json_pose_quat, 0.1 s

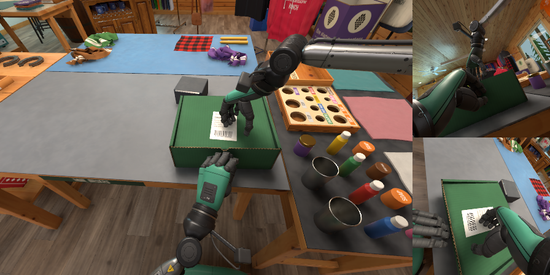R 498 -39 122, -20 -8 -98, 66 73 -20, 54, tips 15 12 124, 21 81 125, 4 81 124, -12 82 122, -28 84 109. L 405 -35 66, 80 -40 -45, -49 -2 -87, 7, tips 15 -36 125, 21 -58 125, 4 -58 125, -12 -59 122, -27 -61 109. Base. Head 6 40. Camera 148 8 469, 66 7 -75, 10 -100 -1
{"right": {"position": [0.498, -0.039, 0.122], "rotation": [0.078, -0.362, -0.926, 0.076], "gripper": 0.054, "thumb": [0.015, 0.012, 0.124], "index": [0.021, 0.081, 0.125], "middle": [0.004, 0.081, 0.124], "ring": [-0.012, 0.082, 0.122], "little": [-0.028, 0.084, 0.109]}, "left": {"position": [0.405, -0.035, 0.066], "rotation": [0.222, -0.533, 0.663, -0.477], "gripper": 0.007, "thumb": [0.015, -0.036, 0.125], "index": [0.021, -0.058, 0.125], "middle": [0.004, -0.058, 0.125], "ring": [-0.012, -0.059, 0.122], "little": [-0.027, -0.061, 0.109]}, "base": [0.000, 0.000, 0.000], "head": [0.097, 0.701]}

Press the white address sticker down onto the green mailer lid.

{"right": {"position": [0.483, -0.042, 0.112], "rotation": [0.090, -0.341, -0.932, 0.090], "gripper": 0.056, "index": [0.021, 0.082, 0.126], "middle": [0.005, 0.085, 0.127], "ring": [-0.012, 0.082, 0.121], "little": [-0.028, 0.085, 0.109]}, "left": {"rotation": [0.221, -0.533, 0.664, -0.476], "gripper": 0.008, "thumb": [0.015, -0.035, 0.125], "index": [0.021, -0.058, 0.126], "middle": [0.004, -0.059, 0.126]}}
